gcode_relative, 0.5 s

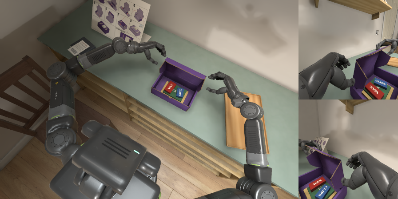R 651 -144 989, 7 73 -68, 84 32 43, 43, tips 15 17 124, 21 75 125, 4 75 125, -12 76 122, -27 78 110. L 645 149 984, 11 -72 -69, -86 27 -43, 43, tips 15 -18 124, 21 -76 125, 4 -76 125, -13 -76 122, -27 -78 109. Base. Camera 158 -49 1602, 37 17 -91, 53 -85 5

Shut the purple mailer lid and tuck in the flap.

T1 G91 G1 X-2.8 Y31.7 Z-1.0 A0.1 B-0.2 C0.0 S42.7
T2 G91 G1 X-1.3 Y-31.7 Z-0.5 A0.0 B0.0 C0.0 S43.4
